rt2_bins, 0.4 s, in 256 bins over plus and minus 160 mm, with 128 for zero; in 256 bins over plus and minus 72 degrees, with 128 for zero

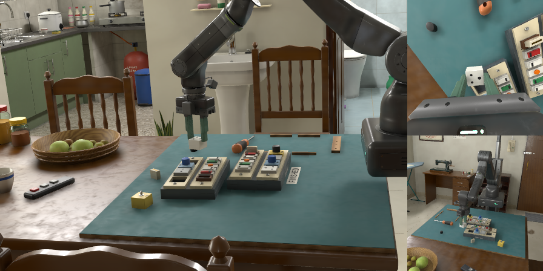R 643 -157 106, 0 0 -100, -92 39 0, 39. Base. Camera 270 1503 573, 20 -94 -26, -98 -19 -7

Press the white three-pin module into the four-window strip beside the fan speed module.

0 136 176 121 127 128 162 188 128 128 128
